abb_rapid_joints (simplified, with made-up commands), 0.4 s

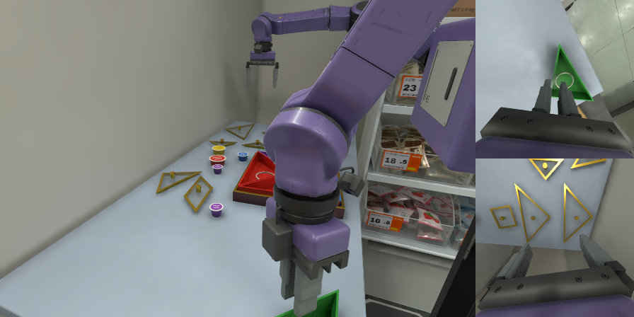R joints 121 38 45 59 92 101 -128, 620 -380 202, 0 0 -100, 96 27 0, 94. L joints 163 27 -25 130 -35 -36 60, 330 422 61, -6 6 -100, -70 71 9, 18. Torso joints 727. Base. Camera 320 675 355, 32 -86 -40, -93 -36 1
T_ROB_R: MoveAbsJ [121.4,38.0,45.1,58.7,91.9,101.1,-127.7], v10, fine, tool0;
T_ROB_R: g_MoveTo 94.0;
T_ROB_L: MoveAbsJ [163.1,27.5,-25.5,129.6,-34.9,-35.8,60.0], v10, fine, tool0;
T_ROB_L: g_MoveTo 17.9;
Set_torso [727.1];
Set_base [0.0,0.0,0.0];

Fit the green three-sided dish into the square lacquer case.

T_ROB_R: MoveAbsJ [121.3,37.9,45.1,58.6,92.0,101.2,-127.8], v10, fine, tool0;
T_ROB_L: MoveAbsJ [158.4,27.8,-24.2,128.5,-36.7,-32.1,60.6], v50, fine, tool0;
Set_base [-0.1,0.0,0.0];
